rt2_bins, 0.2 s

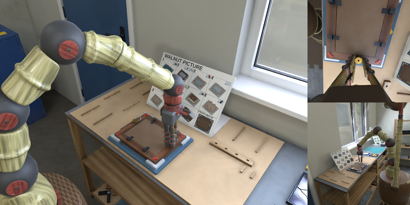R 575 -181 855, 0 -1 -100, 99 17 0, 22. Camera -37 -628 1597, 61 54 -58, 66 -75 -2

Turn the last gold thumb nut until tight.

0 128 128 128 129 127 48 231
